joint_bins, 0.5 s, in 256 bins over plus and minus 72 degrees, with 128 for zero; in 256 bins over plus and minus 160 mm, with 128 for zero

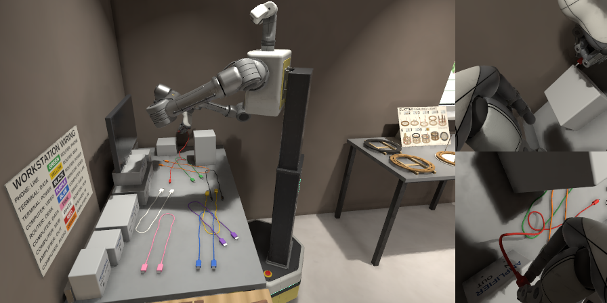R joints 24 20 -27 102 36 -87 -104, 645 -164 163, 70 -9 -71, -48 68 -56, 0, tips 17 40 134, 17 63 136, 7 49 69, -11 46 62. L joints 57 33 -65 100 43 -60 15, 681 6 271, 21 14 -97, -51 86 2, 20, tips 14 -24 134, 16 -75 136, 7 -47 80, -11 -44 71. Torso joints 879. Base. Camera -208 1281 776, 30 -85 -42, -94 -34 1

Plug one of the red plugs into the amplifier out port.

121 129 130 122 122 140 124 1 128 128 128 128 128 128 128 128 128 128 128 128 137 106 111 80 163 167 60 18 129 120 126 130 138 125 128 127 127 128 128 128 128 128 128 128
